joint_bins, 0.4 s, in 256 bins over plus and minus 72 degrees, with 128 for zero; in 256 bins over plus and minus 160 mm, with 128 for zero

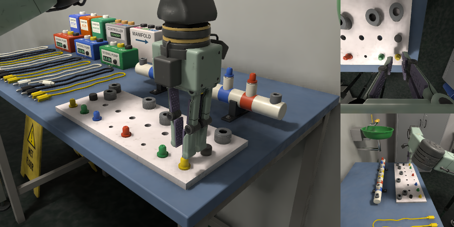R joints -14 108 81 110 70 92 -100, 549 -313 861, 0 0 -100, 3 -100 0, 23. Torso joints 550. Base. Camera 252 -593 1099, 62 66 -43, 72 -69 -2

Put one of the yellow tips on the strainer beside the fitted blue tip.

128 128 128 128 128 128 127 49 128 128 128 128
